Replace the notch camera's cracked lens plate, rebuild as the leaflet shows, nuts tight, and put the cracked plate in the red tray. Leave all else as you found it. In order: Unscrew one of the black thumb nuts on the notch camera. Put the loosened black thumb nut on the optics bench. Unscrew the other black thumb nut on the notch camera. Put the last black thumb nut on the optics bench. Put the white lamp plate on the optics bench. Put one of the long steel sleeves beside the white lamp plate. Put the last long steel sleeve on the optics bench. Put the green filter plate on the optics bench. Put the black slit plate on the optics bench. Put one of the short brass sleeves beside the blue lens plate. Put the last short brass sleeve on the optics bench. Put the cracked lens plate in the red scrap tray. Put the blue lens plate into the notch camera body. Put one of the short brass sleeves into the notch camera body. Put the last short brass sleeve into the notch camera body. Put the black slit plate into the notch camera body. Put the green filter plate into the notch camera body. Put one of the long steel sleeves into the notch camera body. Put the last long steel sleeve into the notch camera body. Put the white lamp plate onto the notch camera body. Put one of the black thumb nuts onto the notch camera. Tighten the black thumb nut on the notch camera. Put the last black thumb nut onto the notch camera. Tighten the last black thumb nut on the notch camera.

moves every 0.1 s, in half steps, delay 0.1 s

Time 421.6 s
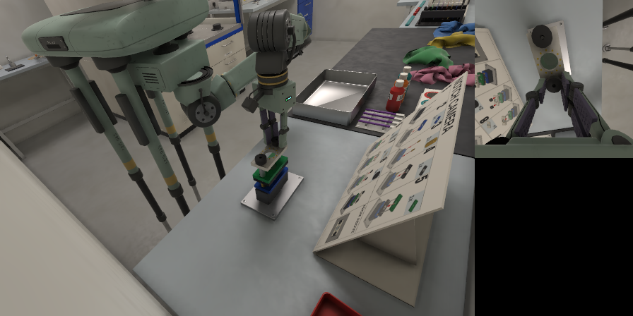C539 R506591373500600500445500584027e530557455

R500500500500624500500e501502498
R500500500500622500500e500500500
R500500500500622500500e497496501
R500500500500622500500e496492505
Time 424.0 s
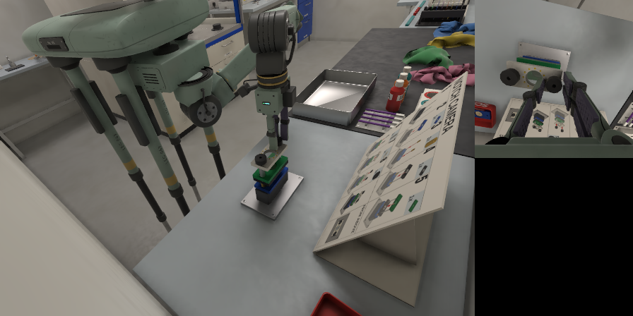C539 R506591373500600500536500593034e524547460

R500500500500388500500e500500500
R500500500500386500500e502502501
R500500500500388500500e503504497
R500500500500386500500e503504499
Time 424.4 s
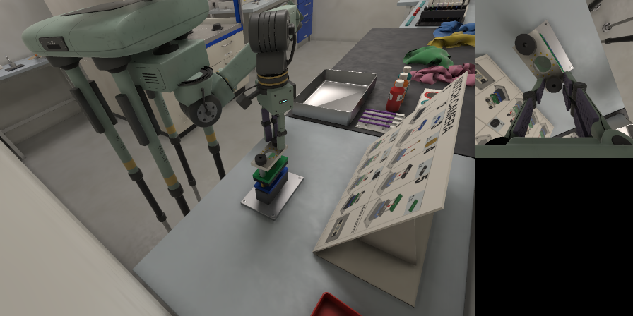C539 R506591373500600500456500590034e524547460

R500500500500388500500e503504499
R500500500500388500500e497498501
R500500500500386500500e495494502
R500500500500386500500e497496501
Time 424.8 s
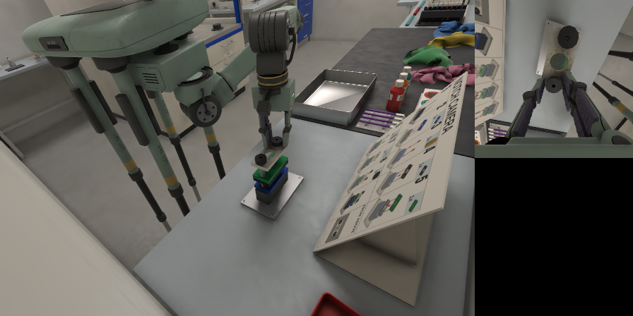C539 R506591373500600500404500528034e524547460

R500500500500388500500e503502499
R500500500500386500500e501502498
R500500500500386500500e503504499
R500498500500388500500e498498499
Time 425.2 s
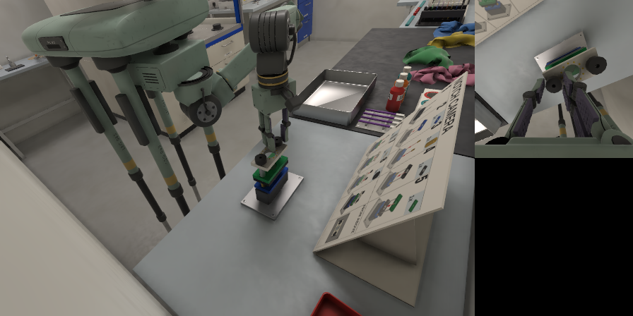C539 R506591373500600500415500447034e524547460

R500500500500388500500e500500500
R500500500500388500500e500500500
R500500500500388500500e501500498
R500500500500388500500e503504497
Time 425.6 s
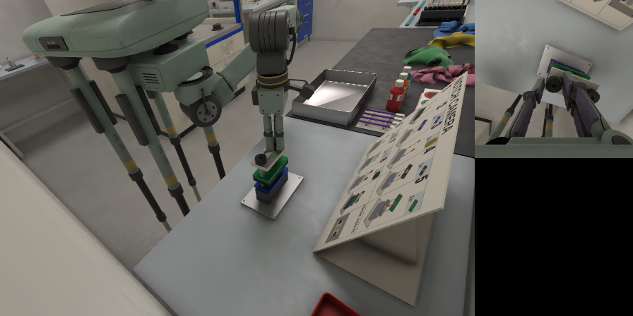C539 R506591373500600500481500402034e524547460

R500500500500388500500e501502498
R500500500500396500488e492490503
R500500500500432500500
R500500500500476500500
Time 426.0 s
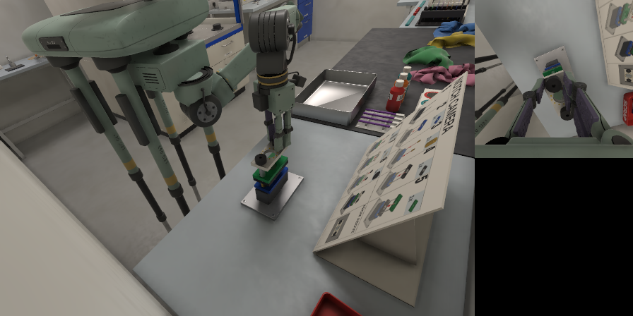C539 R506591373500600500558500419033e523547460

R501500498500496500500
hold
hold
R501500498500508500500
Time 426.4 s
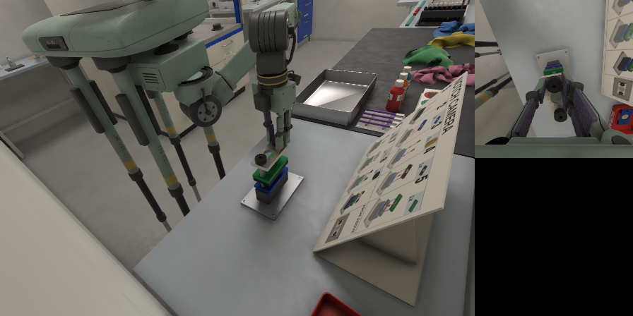C539 R506591373500600500567500426027e522545460

R501500498500550500500
R501500498500596500500e543562474
R501500498500618500500
R501500498499624502500e531550478
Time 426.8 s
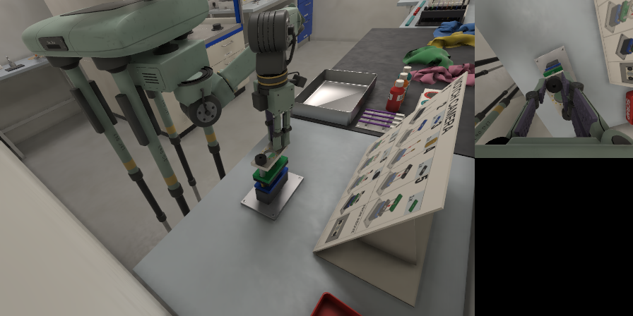C539 R506591373500600500538500408027e526551458

R501500498499626502500e510518491
R499500497500624500500e500498500
R498500499500622500500e499498502
R498500499500620500500e500500500
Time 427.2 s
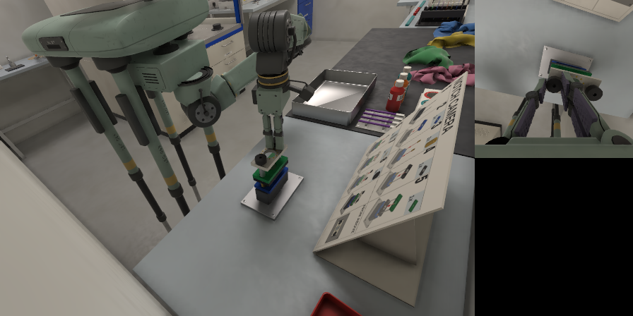C539 R506591373500600500450500413027e530557455

R498500499500624500500e500500500
R498500499500624500500e503504499
R498500499500624500500e503504499
R498500499500622500500e502504501
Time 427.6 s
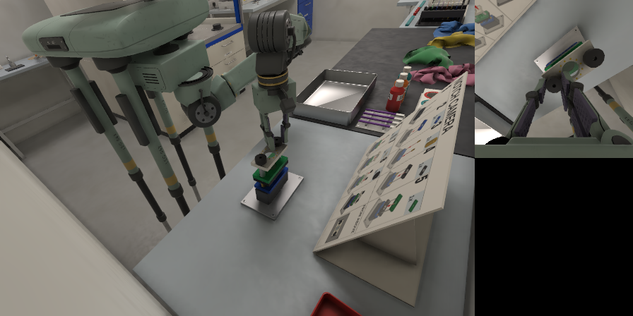C539 R506591373500600500401500485027e530557455

R498500499500624500500e502502501
R500500500500620500500e499498502
R500500500500622500500e498498504
R500500500500620500500e499500502
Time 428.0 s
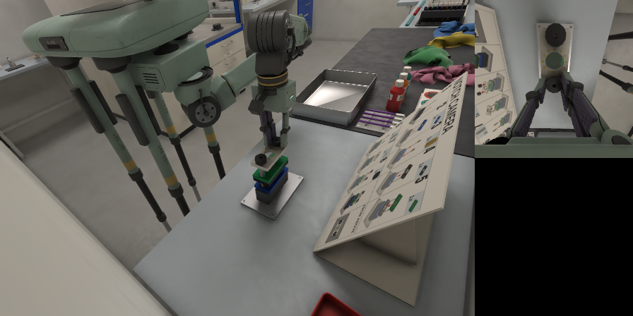C539 R506591373500600500426500568027e530557455

R500500500500624500500e500500500
R500500500500622500500e500502500
R500500500500622500500e501504498
R500500500500620500500e501502498
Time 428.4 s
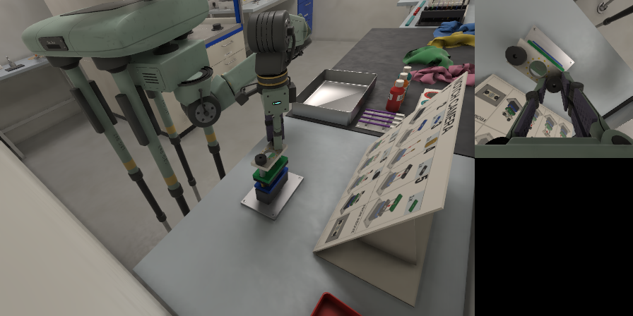C539 R506591373500600500507500600027e530557455

R500500500500624500500e500500500
R500500500500622500500e499498502
R500500500500620500500e499498502
R500500500500616500500e507512492
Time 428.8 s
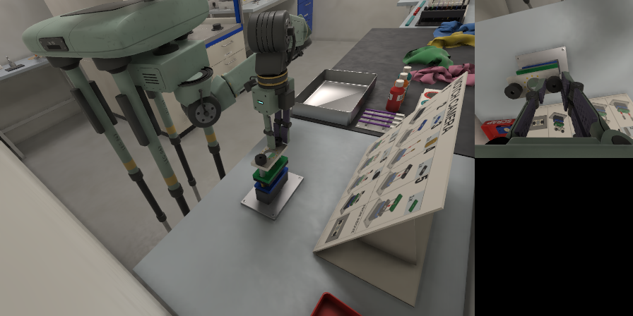C539 R506591373500600500581500558027e530558455

R500500500500574500500
R500500500500526500500
hold
hold
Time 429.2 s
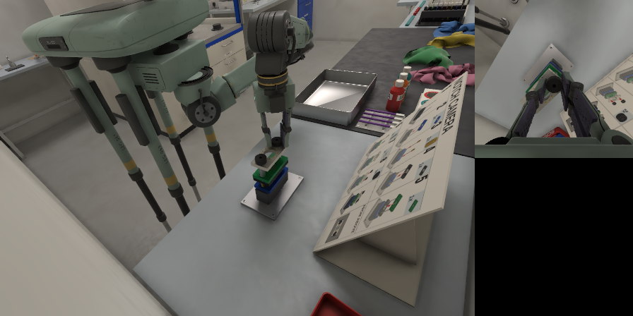C539 R506591373500600500600500507027e532560454

R500500500500500500510
R500500500500500500507
hold
hold
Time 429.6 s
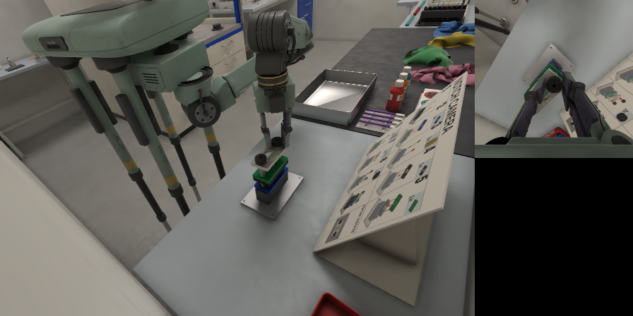C539 R506591373500600500600500507034e532560454

R500500500500474500500
R500500500500430500500e473454524
R502500501500398500500
R500500500500388500500
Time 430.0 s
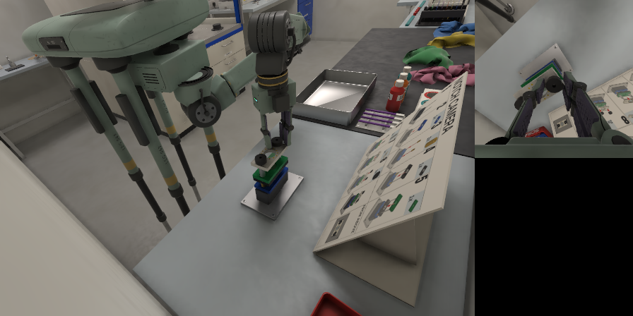C539 R506591373500600500592500539034e529556456

R500500500500386500500e472458516
R500500500500386500500e491486507
R500500500500386500500e502502501
R500500500500384500500e504506500
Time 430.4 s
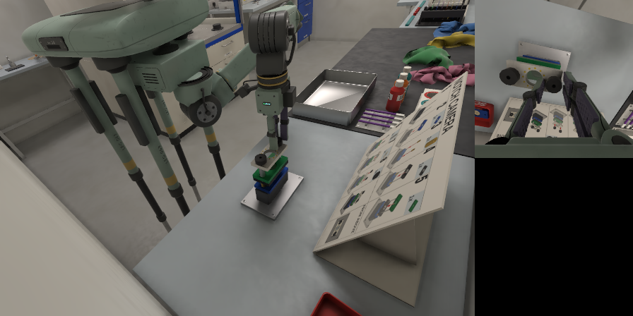C539 R506591373500600500533500594034e524547460

R500500500500386500500e503504499
R500500500500386500500e500502500
R500500500500384500500e500500500
R500500500500384500500e500500500
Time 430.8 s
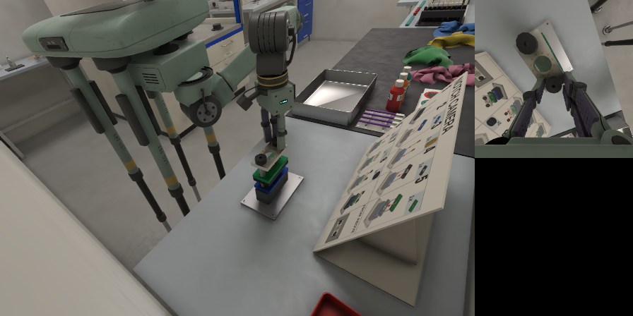C539 R506591373500600500451500587034e524547460

R500500500500388500500e500500500
R500500500500386500500e503504499
R500500500500386500500e497498501
R500500500500386500500e497496503
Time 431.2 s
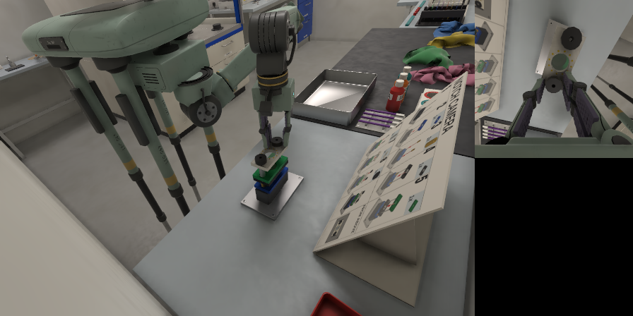C539 R506591373500600500402500522034e524548460

R500500500500386500500e497496501
R500500500500386500500e500498500
R500500500501386498500e500500500
R500500500501384498500e501502498
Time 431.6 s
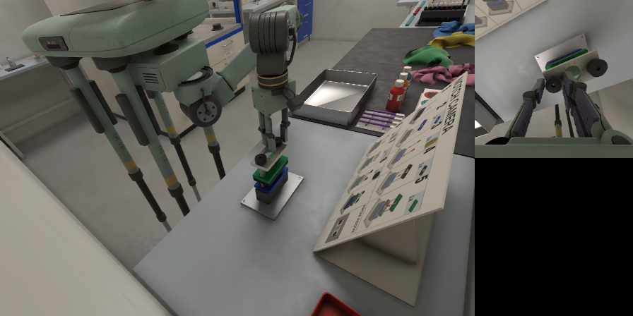C539 R506591373500600500418500443034e524547460

R500500500500384500500e503504497
R500500500500386500500e504504500
R500500500500388500500e503504499
R500500500500388500500e500502500
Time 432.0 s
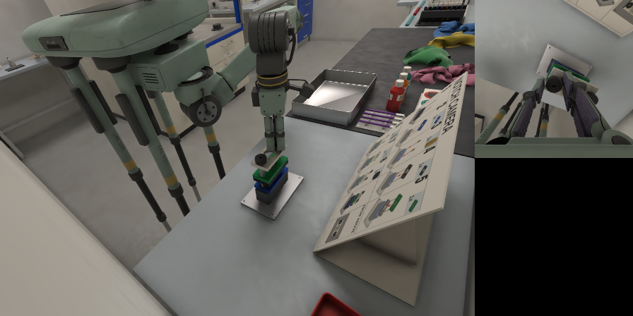C539 R506591373500600500489500401034e524547460

R500500500500386500500e494492504
R500500500500386500500e490486504
R500500500500412500483e492490503
R500500500500454500500
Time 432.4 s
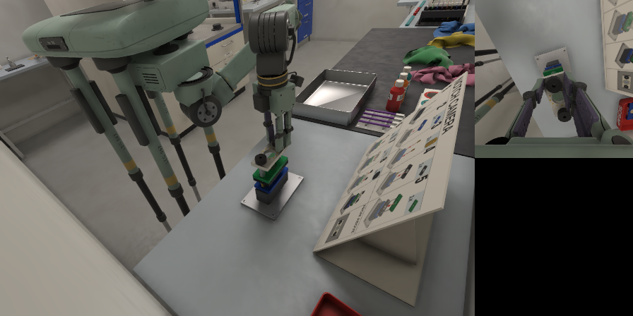C539 R506591373500600500565500424034e523546460

hold
hold
hold
hold
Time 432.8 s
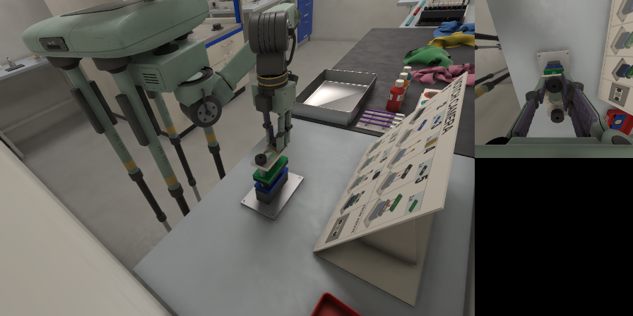C539 R506591373500600500573500432027e522545460

hold
hold
R501500498500524500500
R501500498500568500500
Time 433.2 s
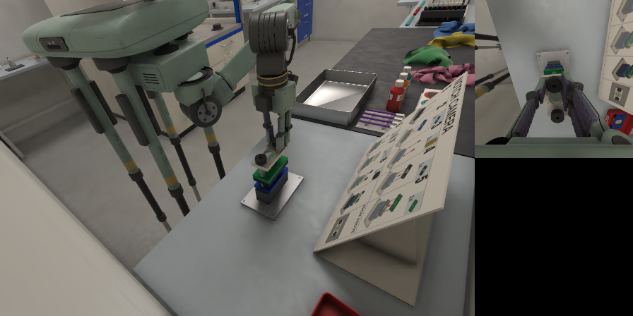C539 R506591373500600500572500431026e522545460

R501500498500600500500e546566473
R501500498500610500500e538558475
R501500498499612502500e515526489
R501500498499612502500e503506497
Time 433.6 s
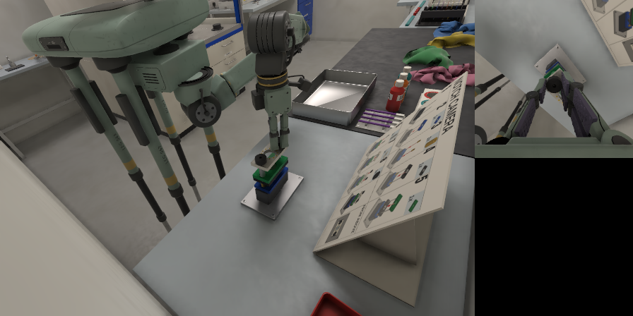C539 R506591373500600500510500401026e529555456

R501500498500612500500e503502499
R501498498500612500500e501500498
R499498497500614500500e503504499
R498498499500612500500e499498502
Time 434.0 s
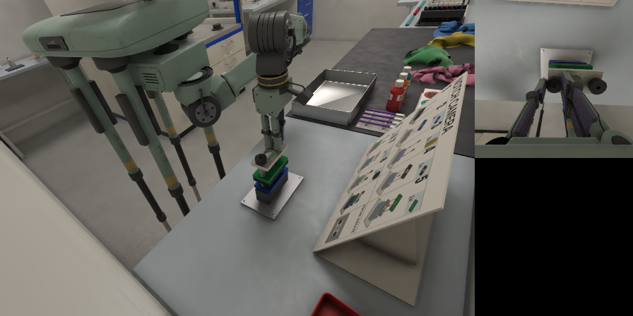C539 R506591373500600500434500425026e530556456

R498498499500612500500e500498500
R498498499500612500500e500500500
R498498499500612500500e500498500
R498498499500612500500e501500498
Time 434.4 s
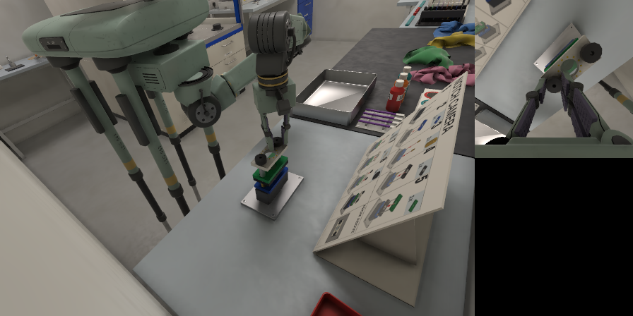C539 R506591373500600500400500496026e530557456

R498498499500614500500e497496501
R498498499500612500500e500500500
R498498499500612500500e500500500
R500498500500612500500e500498500
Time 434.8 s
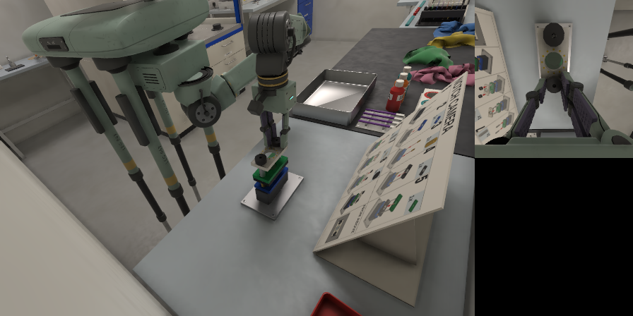C539 R506591373500600500429500570026e530556456

R499498502500610500500e500502500
R499498502500610500500e498498504
R499498502500610500500e500500500
R500498500500614500500e500500500
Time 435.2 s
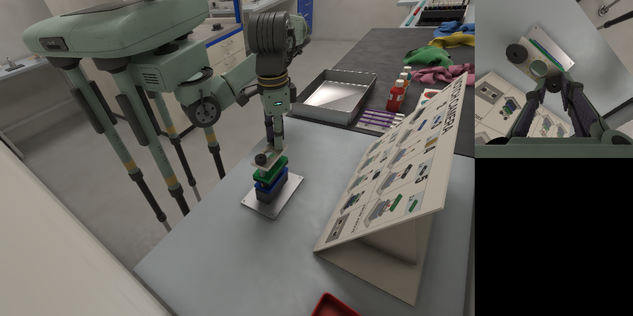C539 R506591373500600500512500599026e530556456

R500498500500612500500e500500500
R500498500500612500500e501502498
R499498502500590500500e499498502
R500498500500546500500
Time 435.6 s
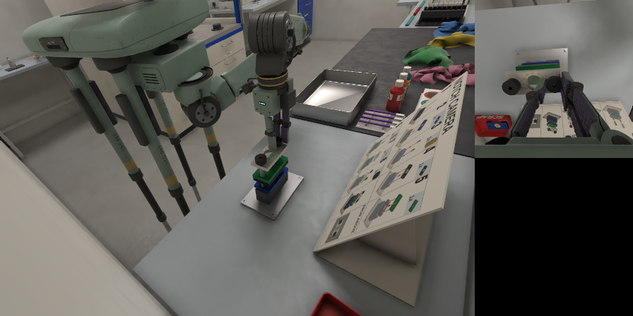C539 R506591373500600500572500569026e530557456

hold
hold
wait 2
R502498501500502500513
hold
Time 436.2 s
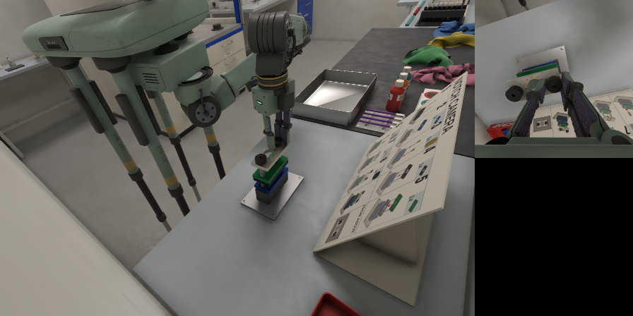C539 R506591373500600500579500561027e530556456

hold
hold
hold
hold
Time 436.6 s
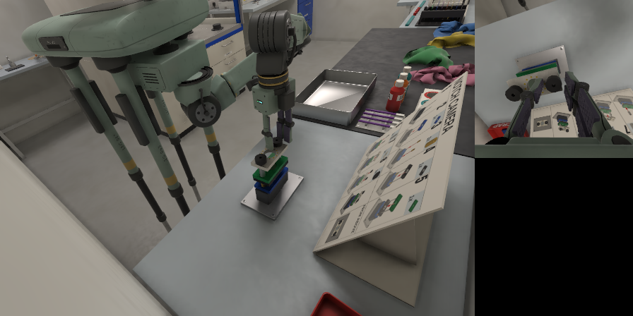C539 R506591373500600500580500560039e530557456

R497490501
R497472501
R477460504500500500521e489470495
R441458508e483458493
R410460513e480452490
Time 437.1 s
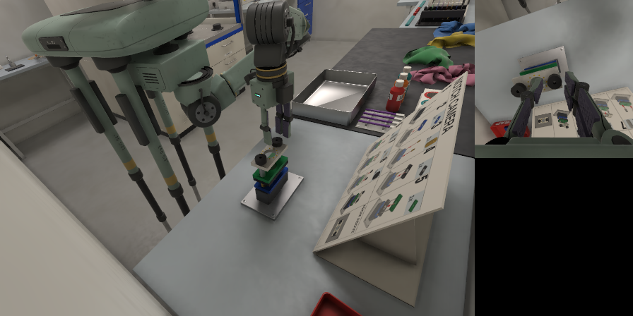C539 R502585373500600500580500560043e528551455

R401462516e478450485
R412466514e481456484
R438476509e486468488
R464486505
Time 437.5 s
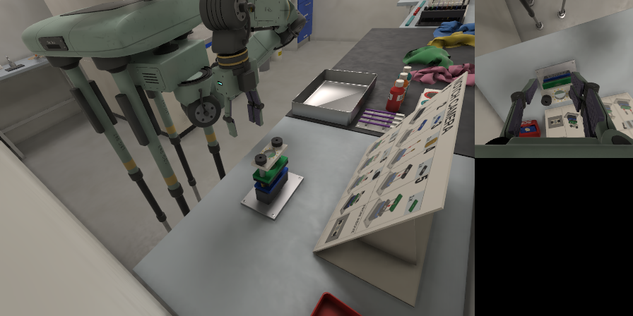C539 R485578376501600500580500560060e524543453

hold
hold
hold
R500500500
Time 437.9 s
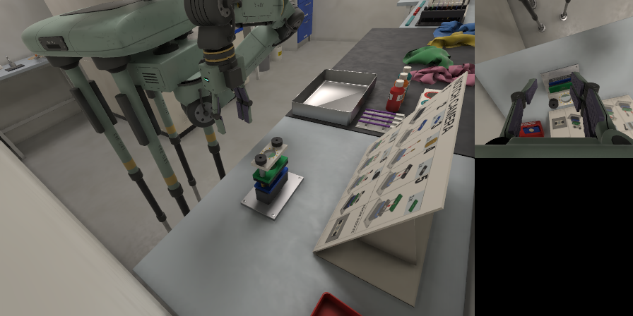C539 R480576376500600500580500560060e523541452

hold
hold
hold
hold
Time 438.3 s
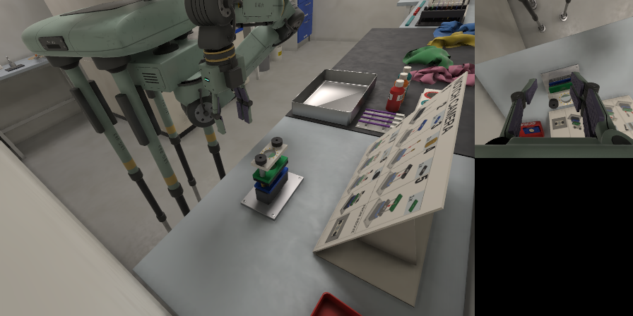C539 R480576376500600500580500560060e523541452

hold
hold
hold
hold
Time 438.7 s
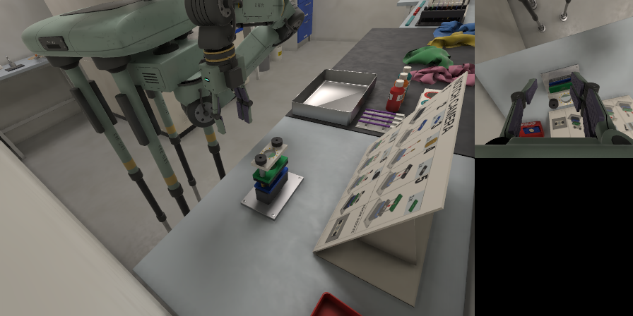C539 R480576376500600500580500560060e523541452

done
